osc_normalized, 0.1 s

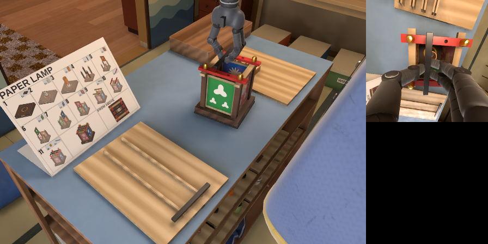R 720 -280 236, -2 -1 -100, -91 -41 3, 7, tips 0 -15 175, 15 15 178, -15 15 178. Base. Camera 29 404 797, 60 -43 -68, -58 -81 0

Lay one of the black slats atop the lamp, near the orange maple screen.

[0.000, 0.001, -0.027, 0.010, 0.002, 0.000, 1.00, 0.000, 0.000, 0.000, 0.000, 0.000, 0.000, 0.000, 0.000, 0.000, 0.000, 0.000, 0.000]
